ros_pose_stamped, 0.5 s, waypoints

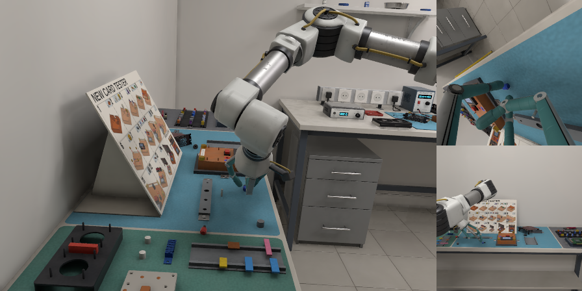R 552 -206 21, 12 -67 -73, 79 52 -34, 39, tips 0 -18 200, -36 -21 140, -15 9 200. Base. Camera 486 633 398, 16 -94 -31, -98 -19 6
pose: {position: {x: 0.5517, y: -0.2057, z: 0.0208}, orientation: {x: 0.390, y: 0.844, z: -0.300, w: 0.212}}
gripper: {position: 0.0386}
thumb: {thumb_x: 0.0000, thumb_y: -0.0178, thumb_z: 0.1998}
index: {index_x: -0.0359, index_y: -0.0207, index_z: 0.1401}
middle: {middle_x: -0.0155, middle_y: 0.0090, middle_z: 0.2000}
base: {forward: 0.0000, left: 0.0000, turn_left: 0.000}

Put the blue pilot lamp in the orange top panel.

pose: {position: {x: 0.5535, y: -0.2191, z: 0.0058}, orientation: {x: 0.389, y: 0.845, z: -0.300, w: 0.212}}
gripper: {position: 0.0384}
thumb: {thumb_x: 0.0000, thumb_y: -0.0176, thumb_z: 0.1997}
index: {index_x: -0.0359, index_y: -0.0206, index_z: 0.1400}
middle: {middle_x: -0.0153, middle_y: 0.0091, middle_z: 0.2000}
base: {forward: 0.0000, left: -0.0001, turn_left: 0.000}
